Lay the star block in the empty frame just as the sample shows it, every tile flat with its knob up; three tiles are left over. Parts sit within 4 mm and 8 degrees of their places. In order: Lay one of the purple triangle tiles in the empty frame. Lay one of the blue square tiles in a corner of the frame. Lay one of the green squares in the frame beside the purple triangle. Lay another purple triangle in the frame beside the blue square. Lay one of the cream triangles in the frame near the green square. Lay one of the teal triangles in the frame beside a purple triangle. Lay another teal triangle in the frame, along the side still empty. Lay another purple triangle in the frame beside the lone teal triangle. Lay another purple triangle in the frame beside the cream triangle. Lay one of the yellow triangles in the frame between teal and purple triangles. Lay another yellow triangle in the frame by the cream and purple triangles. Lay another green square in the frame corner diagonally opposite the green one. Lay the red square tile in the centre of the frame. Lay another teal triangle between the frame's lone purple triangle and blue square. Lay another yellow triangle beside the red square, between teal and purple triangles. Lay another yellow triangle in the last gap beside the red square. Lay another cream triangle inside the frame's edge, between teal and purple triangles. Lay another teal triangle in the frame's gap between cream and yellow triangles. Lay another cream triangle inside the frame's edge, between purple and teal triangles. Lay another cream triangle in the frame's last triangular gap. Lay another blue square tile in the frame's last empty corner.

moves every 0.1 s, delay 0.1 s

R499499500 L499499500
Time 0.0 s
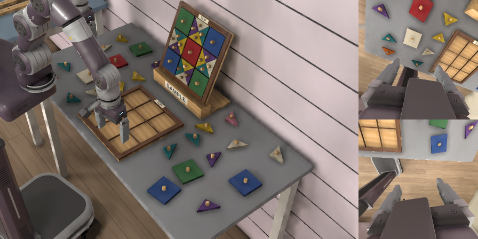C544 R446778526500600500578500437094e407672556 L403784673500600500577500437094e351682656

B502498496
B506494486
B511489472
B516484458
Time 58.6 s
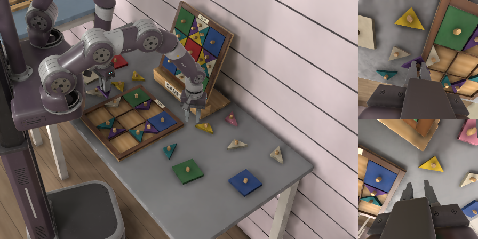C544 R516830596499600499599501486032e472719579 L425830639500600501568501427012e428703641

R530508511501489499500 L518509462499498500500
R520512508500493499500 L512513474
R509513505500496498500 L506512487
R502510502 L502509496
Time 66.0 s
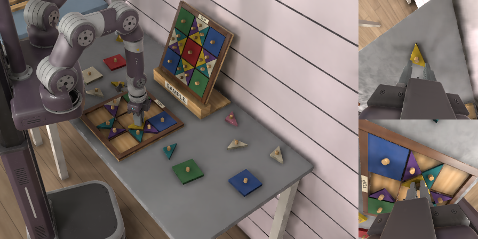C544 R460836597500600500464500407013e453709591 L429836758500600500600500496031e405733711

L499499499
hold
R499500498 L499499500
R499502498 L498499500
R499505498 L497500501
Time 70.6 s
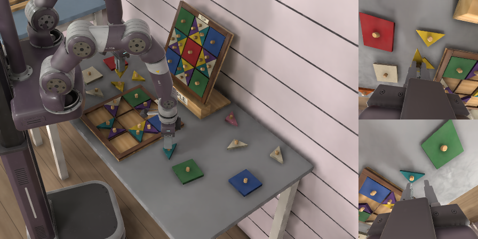C544 R491830562500600500502500400032e466707559 L437830674500600501557500418012e425703668

R518499478500494500500 L504500447500517500500
R518500478500493500500 L505500447500517500500
R517499478499493499500 L505499447500517500500
R517499479499493499500 L506499448500517500500
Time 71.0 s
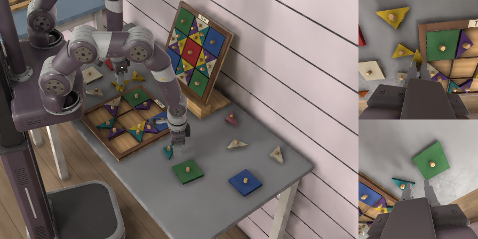C544 R498830554499600501510501401032e469710552 L438830653500600500537500407012e431703649

R517500480500494500500 L506500449500516500500
R514505483500495500500 L506504457500514500500
R510510487499496499500 L505509467500511500500
R506512493499497499500 L504512480500507500500
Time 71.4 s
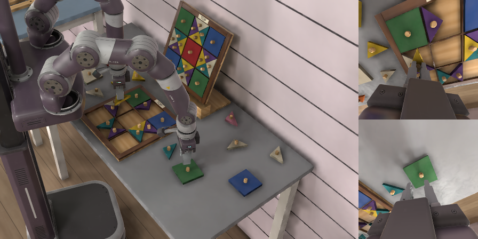C544 R506831544499600501520501402032e472714546 L440831631500600500514500401012e432704630

R502511498 L502511491
R499506500 L501506498
Le480506505
Le479504505
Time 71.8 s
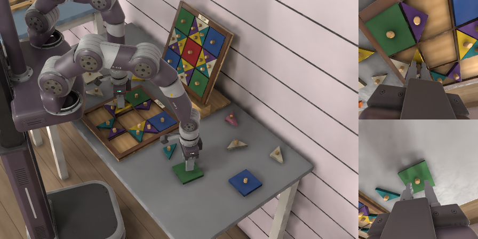C544 R508837542500600500524500403032e473718545 L442836623500600500506500400012e434709625

Le479504505
Le479504505
R500499501 Le479504505
Le479504506
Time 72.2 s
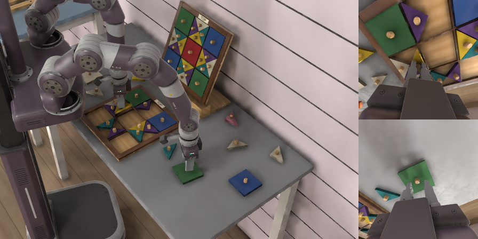C544 R508836541500600500524500403032e473718545 L442836623500600500506500400012e434709625

L499500502
Le479504507
Le479503506
Le479503506
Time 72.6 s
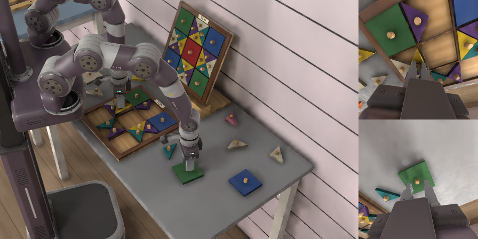C544 R508837542500600500524500403032e473718545 L442836623500600500506500400012e434709625

Le479503506
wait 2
R498502501 L499501501
R498506502e502503500 L498503501e497504502
R499509502 L499505501
R499510502 L499506501
R499509501 L499506501
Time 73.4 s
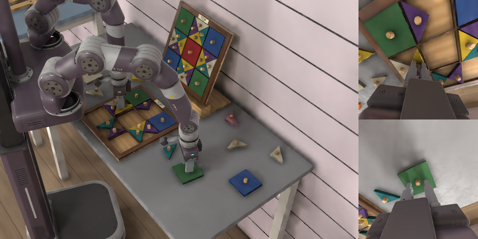C544 R508839542500600500524500403032e474720545 L442837624500600500506500400012e433711626

R499508501 L499506500
R499505501 L498505500
R499503501 L498503501
L499501501
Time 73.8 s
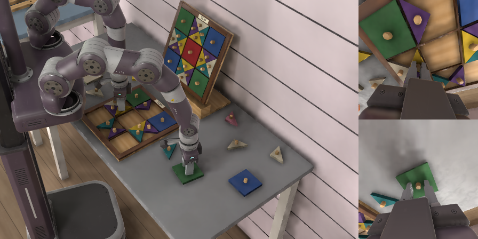C544 R508843542500600500524500403032e475724545 L442840624500600500506500400012e434713625

Le494502502
R499499500
hold
R499499500500500500468 L499499500500500500519
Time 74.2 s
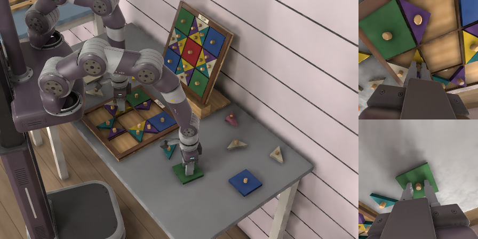C544 R508844542500600500524500403032e475724545 L442841624500600500506500400012e434714625

hold
hold
L499500501
R498497501 L499498501
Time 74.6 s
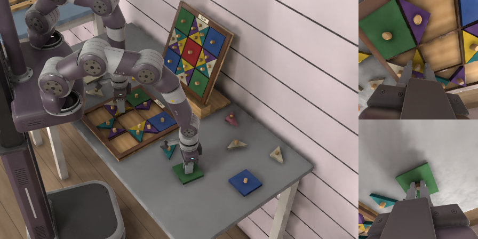C544 R508844542500600500524500403013e475724545 L442841624500600500506500400031e434714625

R498490501 L499492501
R498482501 L499485502
R494474503 L497478507500499499500
R488471507500499500500 L496476515500498500500
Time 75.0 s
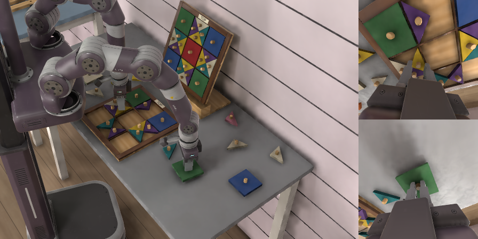C544 R508839542500600500524500403013e474721545 L442836624500600500506500400031e433711626

R478477513500498500500 L494483528500496500500
R470486517500498501500e495487506 L491491540500494500500e496492534
R466493520500497501500e498491505 L490497547500493500500e494497540
R463497521500497500500 L490499549500492500500e494500543
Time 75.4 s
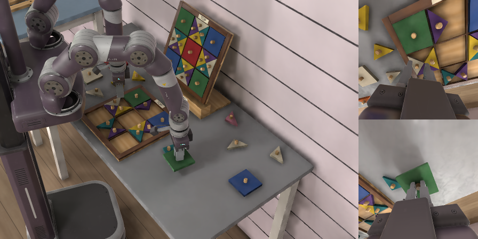C544 R498831548500600500526500403013e470710548 L440830638501600500513500401031e430703636

R461499522500497500500 L489500550500492500500e493501544
R462499521500497500500e496496509 L489500550500492500500e488502542
R462499521500497501500e500496508 L491500550500492500500e479503539
R463499521500497501500 L492499550500492500500e475504535
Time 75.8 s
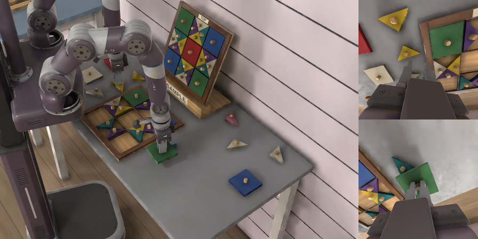C544 R484830556501600500530500405013e467705555 L436830657501600500523500403031e427703655

R462500522500497500500e496498512 L492499551500492500500e477504535
R462499521500497500500 L492499551500492500500e482504534
R462499522500497500500 L492499552500492500500
R462500521500497501500 L491500552501492500500
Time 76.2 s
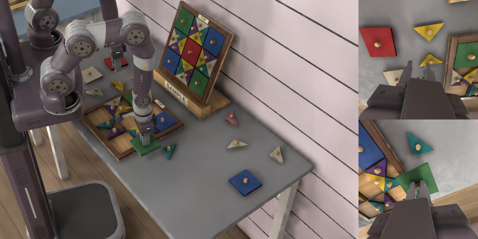C544 R466830566501600499535499406013e464703564 L432830682501600499536499407031e418705670

R463500520501497501500 L491500551501492500500
R464502519501497500500 L490502548501493501500
R471507516501498500500 L492507540501494501500
R478512512 L494512531501495500500
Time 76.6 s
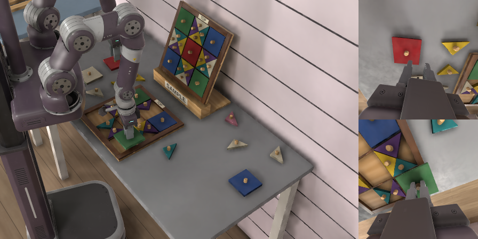C544 R450831574501600499539499408013e459704577 L428831703500600499546499411031e411707684

R488513507501499501500 L497513517
R495511502 L499510506
R498507499 L499506501
hold
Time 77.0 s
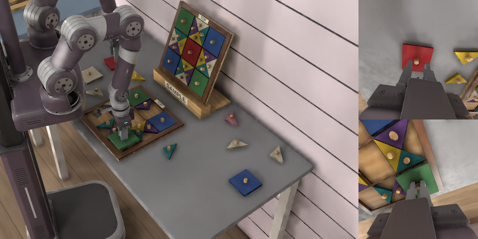C544 R446836577500600500540500408013e458710584 L427836710500600499549499413031e410713690

Re485498493 L499499499501500500500
Re485496493
Re490497496
Re492498497
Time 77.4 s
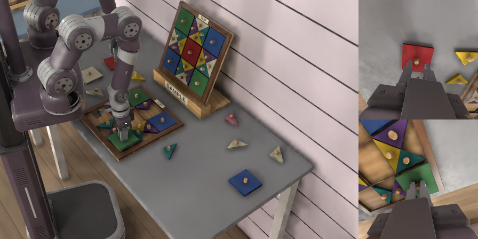C544 R445836577500600500540500408013e456710583 L426836710500600500549500413031e410714690

Re492498497
Re492498497
L500499498
R499500498
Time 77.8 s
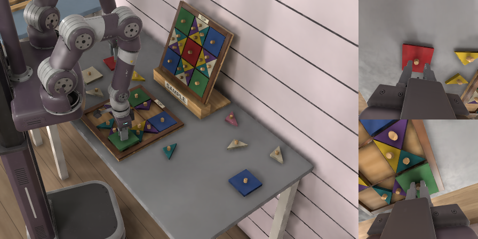C544 R446836577500600500540500408013e456710583 L427836710500600500549500413031e410714690

R500500498
hold
hold
hold
R499501499 L498502501
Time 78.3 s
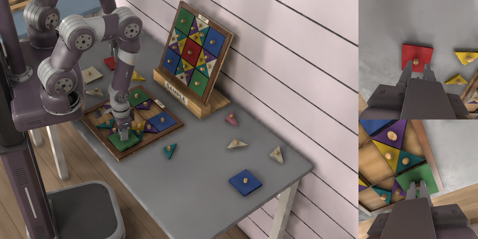C544 R446837577500600500540500408013e456710583 L427836710500600500549500413031e410714689

R499503500 L497506503
R499505500 L498508503
R499506499 L499509501
R500506499 L499509500
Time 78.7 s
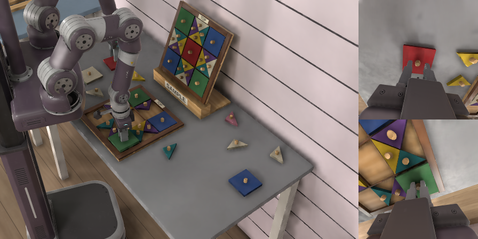C544 R445838577500600500540500408013e457712583 L426839711500600500549500413031e410716691

R500506499 L499508499
R499505499 L499505499
R499503499 L499503499
hold
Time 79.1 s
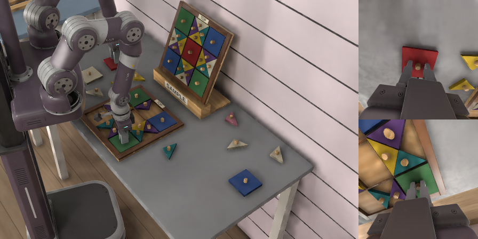C544 R446841577500600500540500408013e458715584 L426842711500600500549500413031e411719692

hold
hold
R500499499
L500499499
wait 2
R499500499500500500519 L499499499500500500468
hold
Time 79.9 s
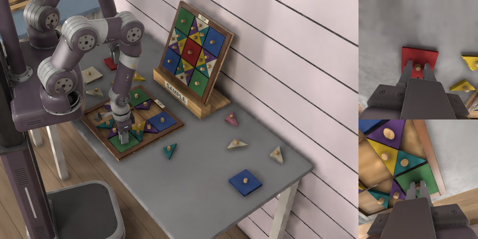C544 R446841577500600500540500408013e458715583 L426843711500600500549500413031e411720692

hold
hold
R499497499 L500496499
R499490499 L500488499
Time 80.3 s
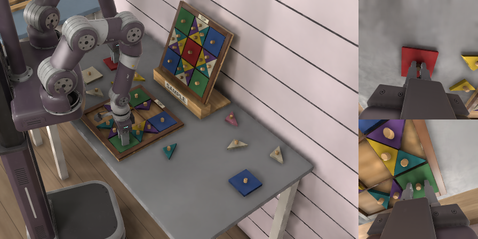C544 R446841577499600500540500408032e458715584 L426843711500600500549500413012e411720692

R501483499500499499500 L500479496
R504477498 L501473490
R510477496500498500500 L504472480500499500500
R518485494500496501500 L507480466
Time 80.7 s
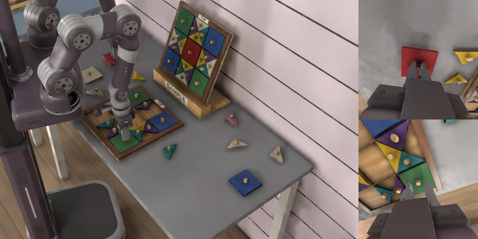C544 R447833577500600500541500409032e456708582 L427834708501600500549500413012e410713689

R526493493500494500500 L510490455500499501500
R530497493500493500500 L512496449499498501500
R529499493500493500500 L512499446499498500500
R529499493500494500500 L511499446
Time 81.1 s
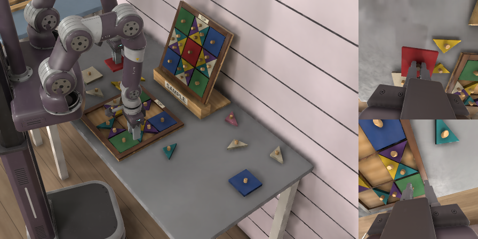C544 R459830574500600500549500413032e458703575 L432830689499600501551501414012e415706678

R529499494500494499500 L511499447499499499500
R529499494500493499500 L512499446499498500500
R529499494500493500500 L512500447
R530499493500493500500 L512500447499499500500e509501459
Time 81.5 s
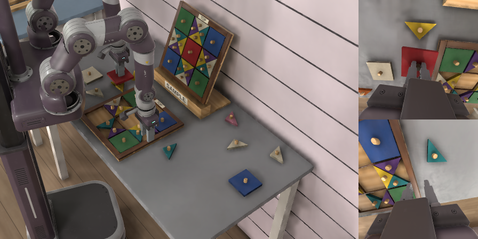C544 R471830572500600500558500418032e462703570 L438830666500600501553501415012e422704662

R530499493500494499500 L512499447499499500500e506501458
R528499494500494499500 L512499447499498500500
R526501495500494499500 L512499446
R521508495500495500500 L513500446499498499500
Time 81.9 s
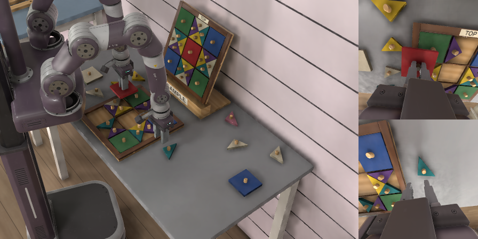C544 R484831569500600500565500424032e466705566 L443830643500600501555501416012e426704644

R515512496500496500500 L513500447
R507512498 L512500448499499500500
R502508500 L511503451499499500500
R499504501 L509509460499499500500
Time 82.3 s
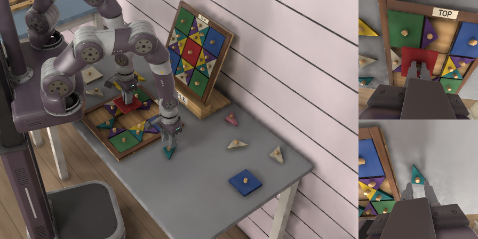C544 R490835568499600500569501427032e470711564 L449830623500600501556501417012e428706627

L506512473499499500500
L503512486
L501510495
hold
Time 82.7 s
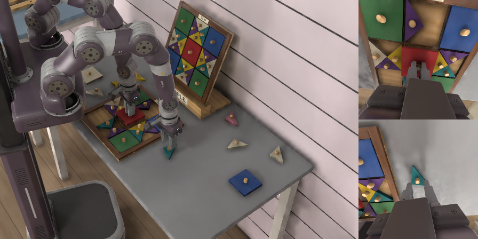C544 R490837568500600500569500427032e470712564 L452835610499600500557501418012e429711619

hold
hold
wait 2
R499498501 L498500501
R499498502 L498500502
